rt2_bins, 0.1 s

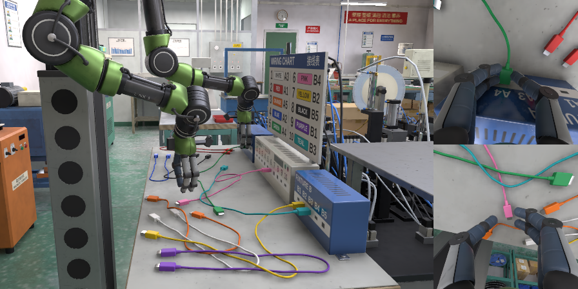R 173 -115 57, -1 0 -100, 38 -92 0, 28, tips 0 -23 145, 12 22 147, -12 22 147. L 432 353 59, 0 -8 -100, -4 100 -8, 14, tips 0 16 144, 12 -15 146, -12 -16 146. Base. Camera 145 -1083 383, 12 97 -22, 99 -12 0

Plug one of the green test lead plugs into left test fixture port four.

0 128 128 128 128 128 128 199 128 128 128 128 128 128 128 128 128 129 128 128 128 128 127 254 128 127 127 128 127 129 128 127 128 128 128 128
